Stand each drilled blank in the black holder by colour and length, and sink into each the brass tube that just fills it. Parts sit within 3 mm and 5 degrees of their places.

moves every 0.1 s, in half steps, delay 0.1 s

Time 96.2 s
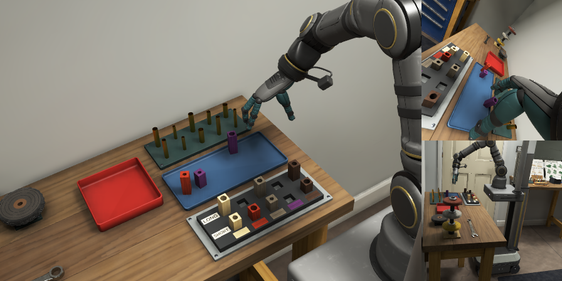C541 R518681465500600500401500485081t513490604i520588605m504585605e562594408

hold
R492494503t500508501i500495501m500494500
R482490508500498500500t500514501i500490501m500488500
R456494517500494500500t500515501i500488501
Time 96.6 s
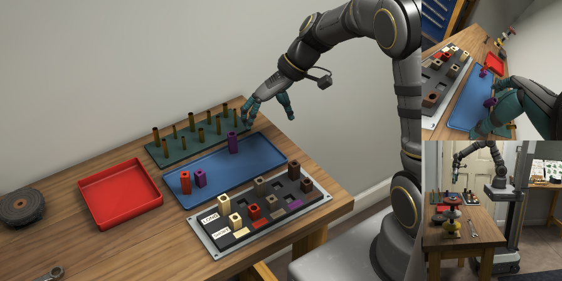C541 R517681465500600500401500485080t513494604i520586605m505587605e562594408

R436508526500492500500t500512500i500489500m500488500
R417526533500490500500t500511500i500489500m500488500
R413540534500490500500t500507500i500489500m500488500
R426548528500492500500t500506500i500490500m500490500
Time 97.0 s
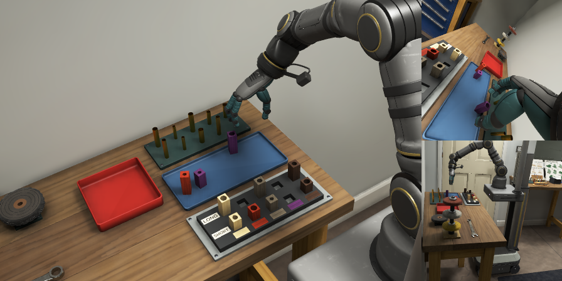C541 R506683470501600500402501480050t513509605i520572606m505571606e558598414

R447548519502494501500t500504500i500496500m500495500
R472540510i500496500m500497500
R490530504t500499500i500499500
R499516502t500504499i500496499m500496499
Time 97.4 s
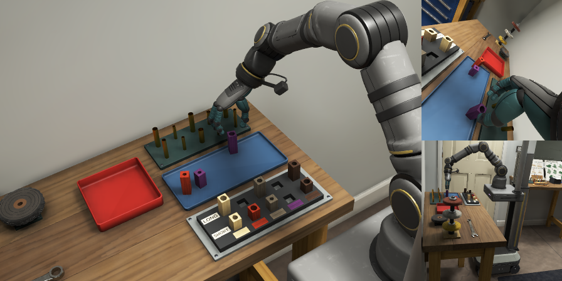C541 R497691473501600500403501476038t513514605i520564606m505564605e552605421

R502508501t500501500i500499500m500499500
Rt500503500i500498500m500498500
Rt500501500i500501500m500501500
hold
hold
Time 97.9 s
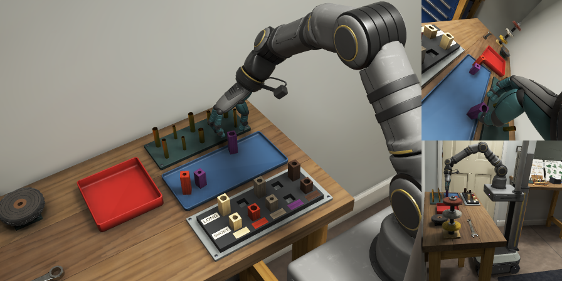C541 R497692473501600500403501476034t513516604i520563605m505563605e552606422

Rt500499500
R501500503t500502500i500498500m500497500
R500504506499502502500i500499500m500499500
R501508509t500506500i500498500m500498500
R501518507t500503500i500497500m500497500
R500524504i500498500m500498500
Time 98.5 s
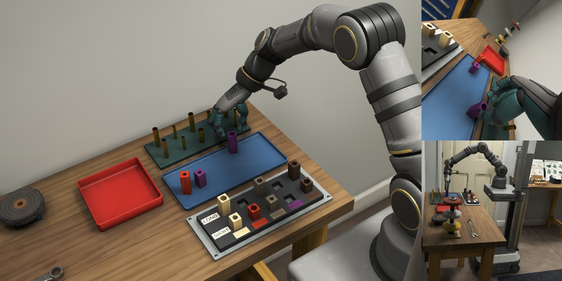C541 R496693474500600500403500477029t513519604i520562605m505561605e552607423

R501524503
R500518500t500502500m500499500
Rt500506499i500497500m500497500
R500504500t500501500i500499500m500499500
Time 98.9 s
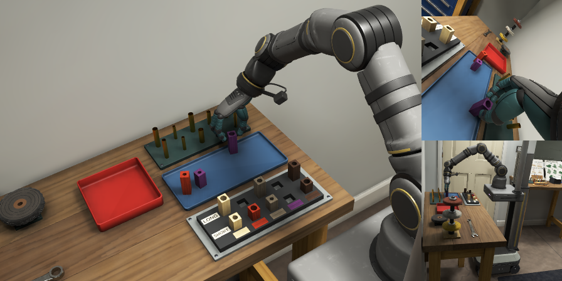C541 R497697474500600500403500477026t513521604i520560605m505559605e552609424

Rt500498500
Rm500501500
hold
hold
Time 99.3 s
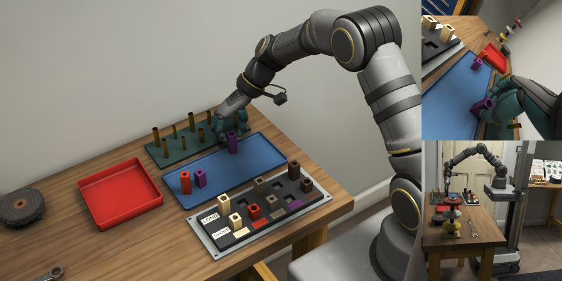C541 R496698474500600500403500477026t513520604i520559605m505558605e552609425

Rt500502500i500498500m500498500
Rt500505500i500496500m500495500
Ri500496500
Rt500504500i500495500m500495500
Rt500503500i500495500m500495500
Rt500499500i500495500m500499500
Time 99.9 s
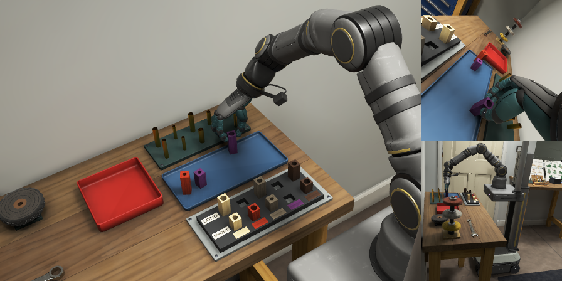C541 R496698474500600500403500477017t513524604i520554605m505553605e552609425

Rt500502500i500499500m500499500
Rt500508498i500498499m500497498
Rt501514496i499497498m500495497
Rt501514495i499495498m500494497
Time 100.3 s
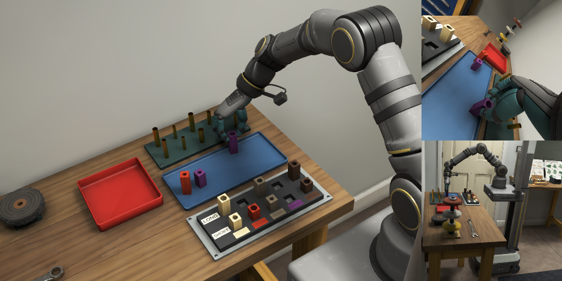C541 R496698474500600500403500477016t513524605i520553606m505552605e552609425

Rt501514496i499494498m499493498
Ri499493498
hold
Rt501512496m500493497
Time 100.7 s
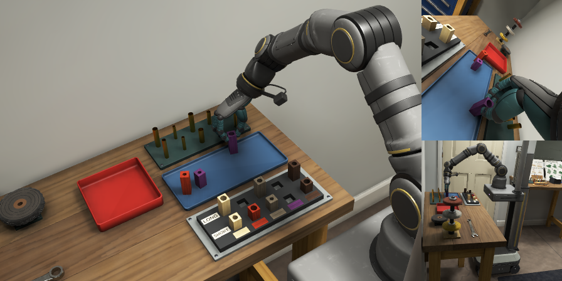C541 R496698474500600500403500477014t513526604i520553605m505552605e552609425

hold
hold
R503484499
R504468495
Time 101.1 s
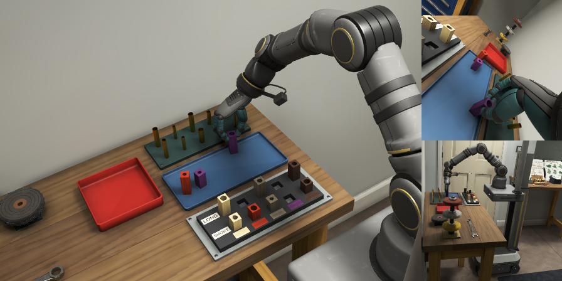C541 R496698474500600500403500477014t513525604i520552605m505552605e552609425

R519444475500494500500
R535432451500486500500
R557438417499478502500
R573458394499470502500
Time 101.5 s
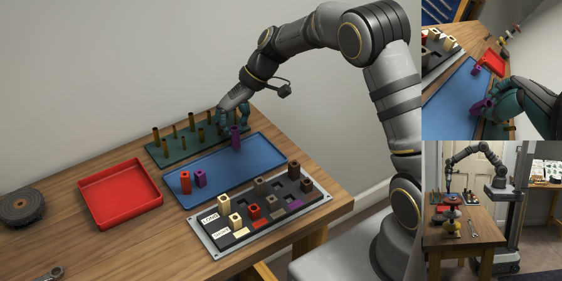C541 R499690471500600500403500474014t513525604i520552605m505552605e554604420

R583484380499468502500
R580504381499466502500
R569522398499472502500
R554530420499478502500
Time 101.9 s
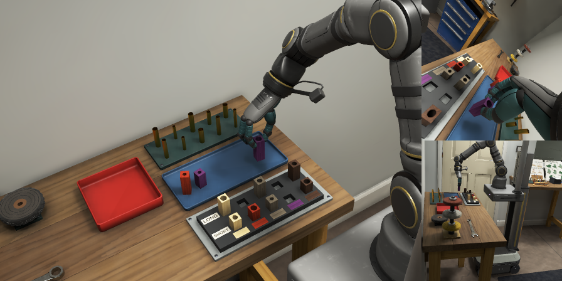C541 R512685451498600501410499457014t513525604i520552605m505552605e562593407

R534532453497486501500
R516528476498492499500
R505518493
R503510499
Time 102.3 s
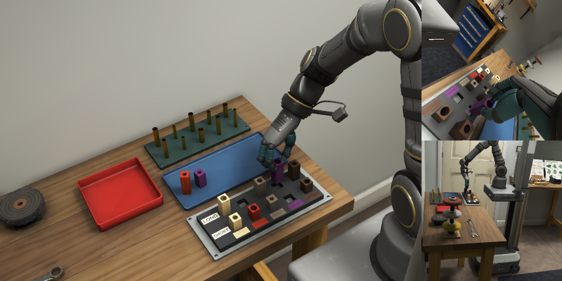C541 R519691440497600500415498448014t513525604i520552605m505552605e564591404

hold
hold
hold
R499500502
hold
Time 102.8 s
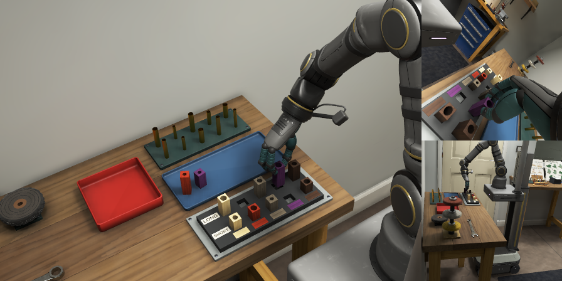C541 R520692440498600500415498448014t513525604i520552605m505552605e564592404

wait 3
R500500500
R497500501500498500500
hold
R497500501
R500504500
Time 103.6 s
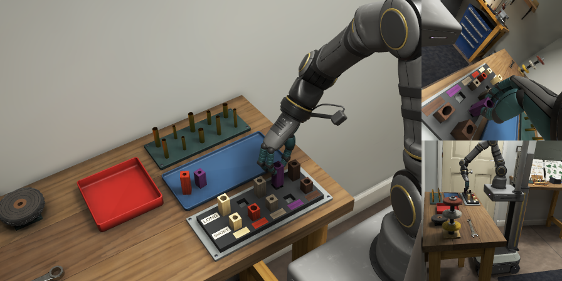C541 R519692440498600500415498447014t513525604i520552605m505552605e564592405

R500508500
R500510500
R499508502
R499508502
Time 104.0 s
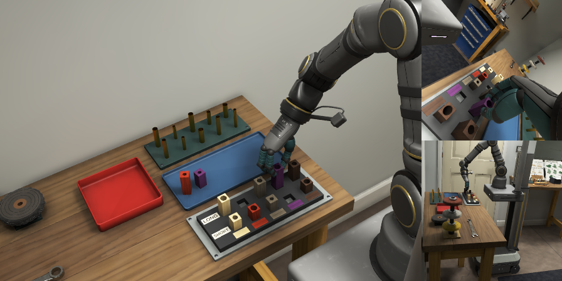C541 R519693440498600500415498447014t513525604i520552605m505552605e563592406

R502508501
R502510501
R502510501
R500512500
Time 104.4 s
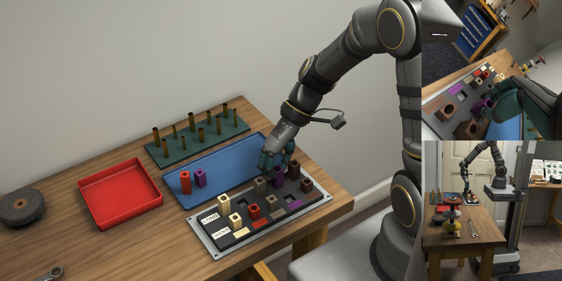C541 R519695440498600500415498447014t513525604i520552605m505552605e563593407

R500512500
hold
R499506502
hold
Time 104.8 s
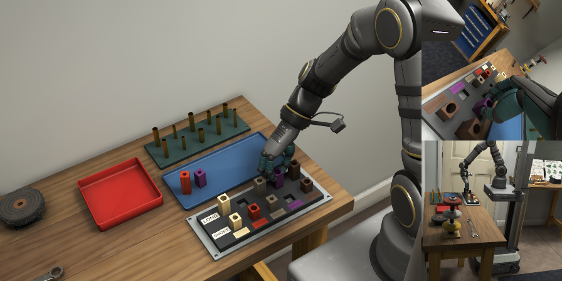C541 R519697440498600500415498447014t513525604i520552605m505552605e563593408

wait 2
R502500501t500507499i500497500m500497499
R502498501t500501500i500500501m500499500
R502496501t500499500i500501500m500501500
R500496500t500498500i500502500m500502500
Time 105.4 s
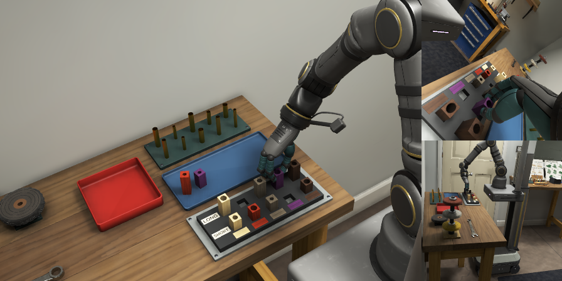C541 R519697440498600500415498447016t513524604i520553606m506552605e563593408

R499494502i500502499m500502499
R499490502t500498500i500503500m500503500
R499480502t500493500i500508500m500509500
R496472500500502500500
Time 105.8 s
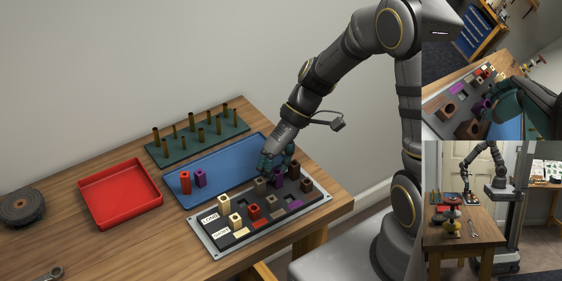C541 R519695440498600500415498447023t513521604i520557605m506556605e563593407

R471464501500510500500i500506500
R442462505500520500500
R404466509500532500500
R379474511499542497500
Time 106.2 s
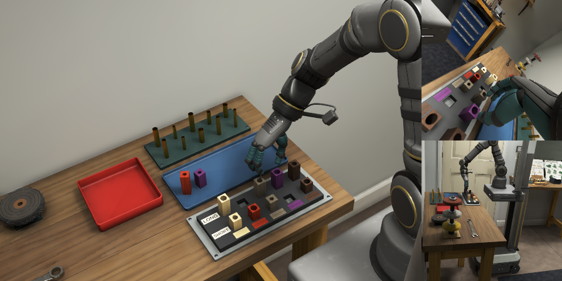C541 R513689441498600500412498453034t513516604i520563605m506563605e563591404

R362486511499548497500
R360492510498550499500
R364500510500548500500
R376504508500544500500e443520507
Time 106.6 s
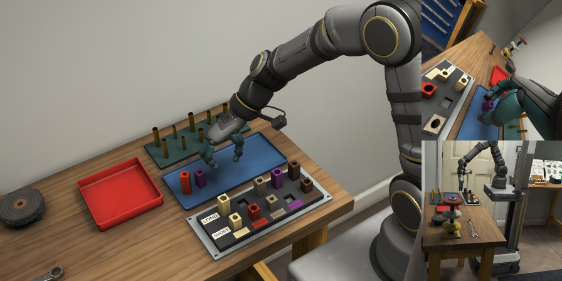C541 R486687443500600500401500483034t513516604i520563605m506563605e555593405

R396514507500536500500e443522507
R420522506500528500500
R455526505502518501500
R481524503
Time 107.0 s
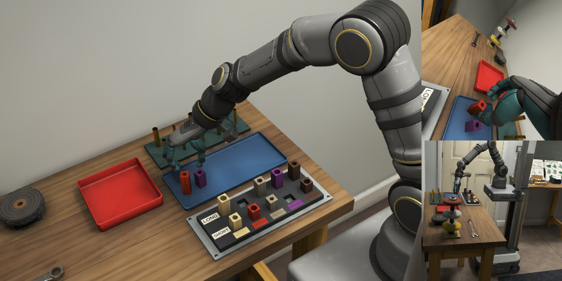C541 R471689444501600499400501501034t513516604i520563605m506563605e547596406

R497516501
hold
hold
R501500503
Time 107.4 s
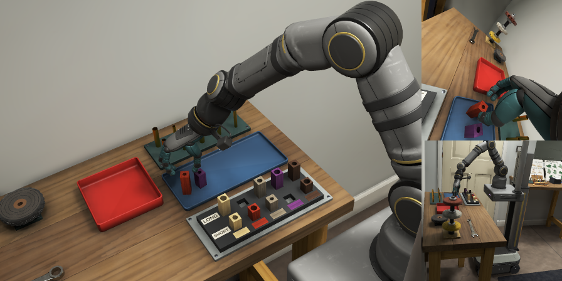C541 R470692444500600500400500503034t513516604i520563605m506563605e545598407

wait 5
R504498501
hold
hold
R500500500
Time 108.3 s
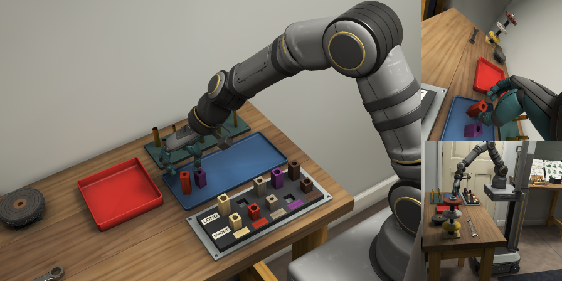C541 R470692444500600500400500503034t513516604i520563605m506563605e545598407

hold
R500502500t500503500i500497500m500497500
R501510503498498499500t500505500i500495500m500495500
R501520503t500505500i500495500
R499526504t500505500i500495500m500495500
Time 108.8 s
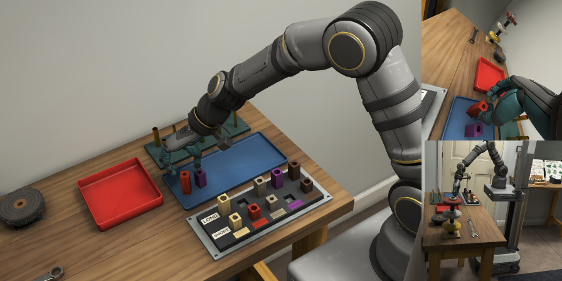C541 R470693444500600500400500503030t513518604i520561605m506560605e545598407

R499526502500498500500t500504500i500495500m500495500
R500516500t500504500i500495500m500495500
R502508501t500504500i500495500m500495500
R502502501t500504500i500495500m500495500
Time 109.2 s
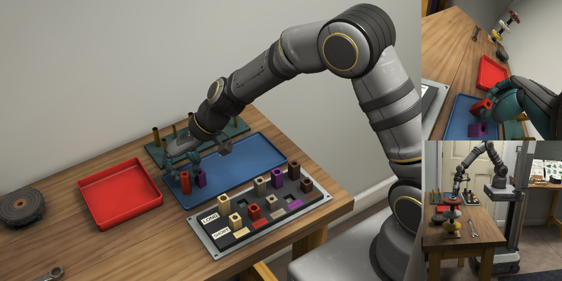C541 R470697444501600500400501502019t513523604i520555605m506555605e544601410

Rt499500500i500498500m500499500
Rt500505499i500498499m500498499
Rt501511497i499496498m499496498
Rt501515495i499494497m499494497
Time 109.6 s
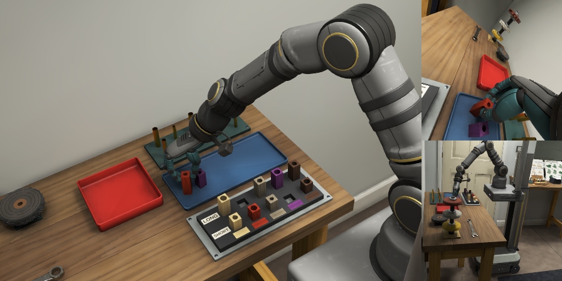C541 R470697444501600500400501501017t513523605i520552606m506552606e544601410

Rt501513496i499494498
Rt501513496i499493498m500493497
R499496502
R499486502
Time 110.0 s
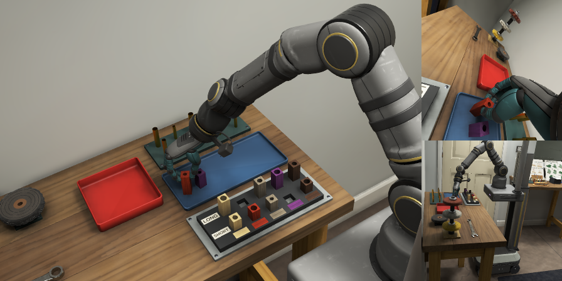C541 R470698444501600500400501502014t513525604i520552605m505552605e544601410

R502468501
R507440499499498502500
R516416493499494502500
R537400483500482500500
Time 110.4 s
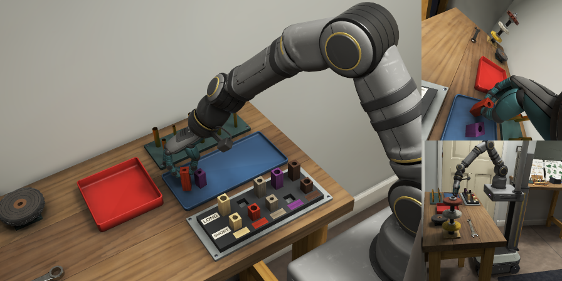C541 R470693444500600500400500501014t513525604i520552605m506552605e545599408

R567402469500468500500
R596434455501454498500
R614474447498444499500
R612522446499444497500
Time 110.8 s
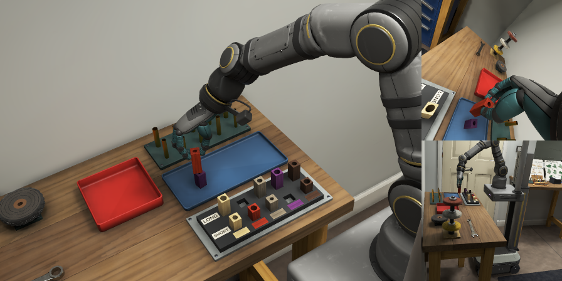C541 R480677439500600500401500485014t513525604i520552605m506552605e555591399

R599554454498452499500
R569572468498466499500
R542572480498478499500
R519556490
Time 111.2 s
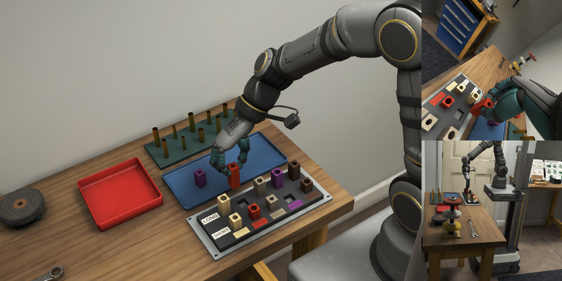C541 R497683431500600500410500457014t513525604i520552605m506552605e560589397

R508536497
R503518499
R502508501
hold
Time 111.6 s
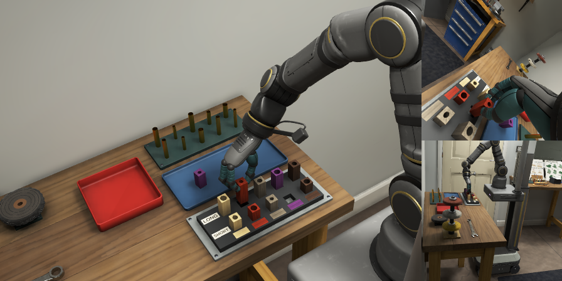C541 R500691430500600500412500453014t513525604i520552605m506552605e558591401

R499502502
hold
hold
hold
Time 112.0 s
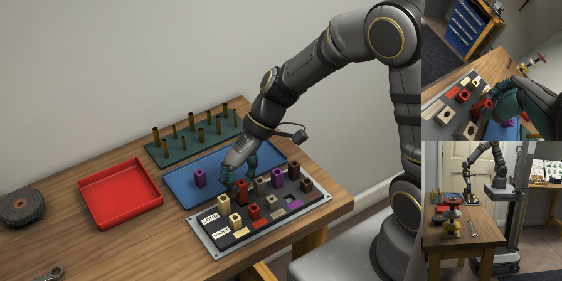C541 R500692430501600500412500453014t513525604i520552605m506552605e558591401

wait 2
R502500501500498500500
R502504501498496499500
R502508501498494499500
R502508501
R502508501
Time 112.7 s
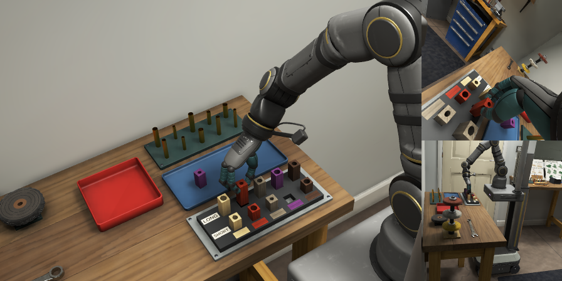C541 R500692430501600499413500451014t513525604i520552605m506552605e557592402

R500506500
R500508500
R500510500
R502512501
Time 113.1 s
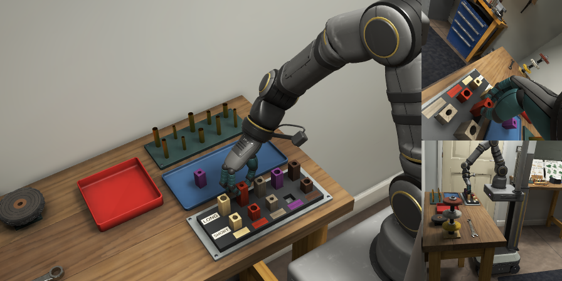C541 R500694429501600499413500450014t513525604i520552605m506552605e557592403

R502514501
R502512501
hold
hold
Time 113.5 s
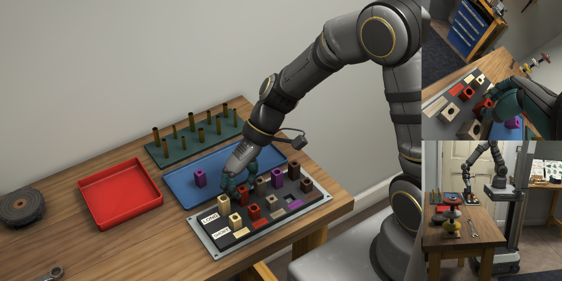C541 R500696429501600499413500450014t513525604i520552605m506552605e556593405

hold
Rt501510497i499495498m499495498
R499498502t500503499i500498499m500498499
R499496502t500499500i500501500m500501500
R502494501t500499500i500502500
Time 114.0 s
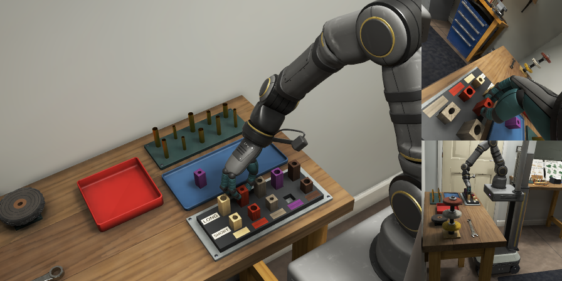C541 R500696429501600499413500450016t513524604i520552605m505552605e556593405

R502492501t500499500i500502500m500502500
R502490501t500498500i500503500m500503500
R499480502t500494500i500506500m500507500
R496468505t500493500i500508500m500509500
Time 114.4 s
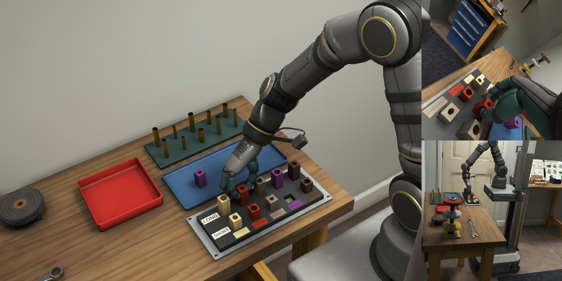C541 R500695429501600499413500450019t513523604i520554605m506554605e556593404

R472462526499494502500
R443466550499488502500i500504500
R415482576500482500500e445546556
R403502584500480500500
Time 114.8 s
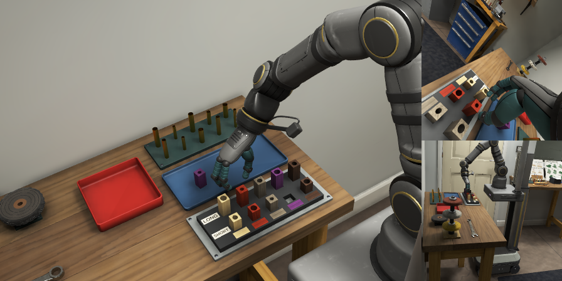C541 R496690433500600499415500448034t513516604i520562605m506563605e556593404

R413522577502482501500
R432534561501488503500
R461536538502492501500
R482530519
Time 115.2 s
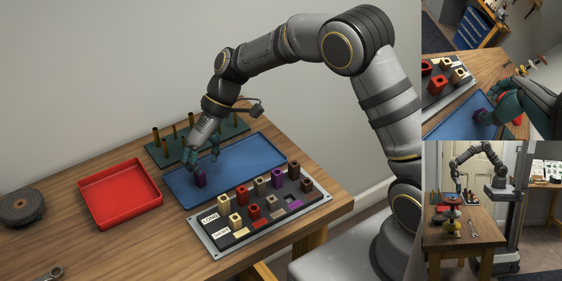C541 R479693447501600499421500438034t513516604i520563605m506563605e543607418

R496520505
hold
hold
hold
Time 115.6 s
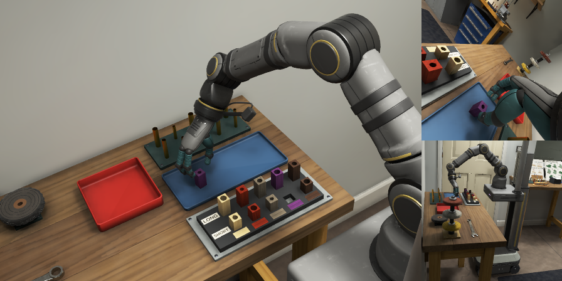C541 R478696449501600500422500437035t513516604i520563605m506563605e542609419

hold
R500510500499502502500t500505500i500496500m500495500
R500520500
R500528500t500505500i500496500m500495500
R500524500500502500500t500504500i500496500m500495500
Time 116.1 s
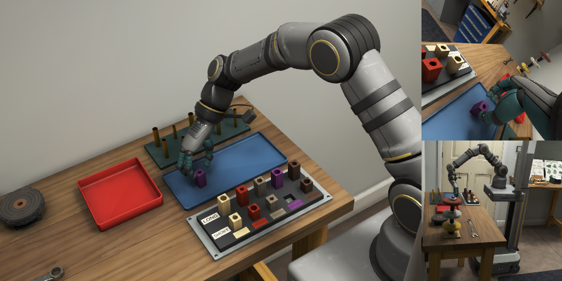C541 R478698448500600499422500438029t513519604i520560605m506560605e542609419

R500516500t500504500i500496500m500495500
Rt500504500i500496500m500495500
R502502501t500504500i500496500m500495500
Rt500504500i500496500m500495500
